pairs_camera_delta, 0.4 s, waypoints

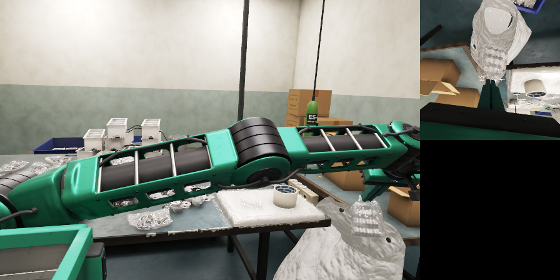R 487 176 806, 6 59 80, -99 -5 11, 2. Camera 1197, 3 -98 -20

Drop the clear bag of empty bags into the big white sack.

position x=-2 y=+67 z=+13 rotation rx=-0.2 ry=+0.3 rz=-0.4 grip=+1
